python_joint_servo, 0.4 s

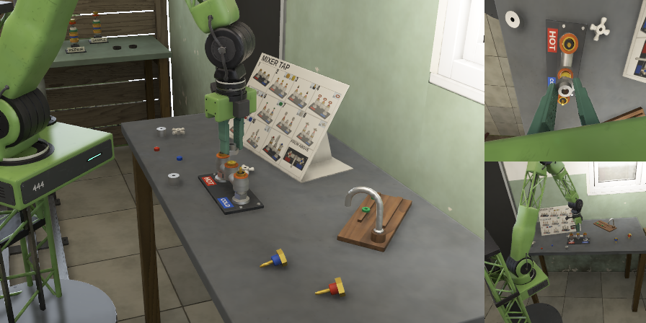R joints -10 25 129 0 25 -148, 626 103 105, 1 0 -100, 37 93 1, 28. Torso joints 563. Base. Camera 1212 -977 616, -42 81 -40, 89 46 0
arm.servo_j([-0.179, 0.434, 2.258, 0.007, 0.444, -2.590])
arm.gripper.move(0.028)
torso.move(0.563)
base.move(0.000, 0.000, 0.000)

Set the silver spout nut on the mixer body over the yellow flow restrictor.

arm.servo_j([-0.184, 0.445, 2.266, 0.000, 0.425, -2.589])
arm.gripper.move(0.017)
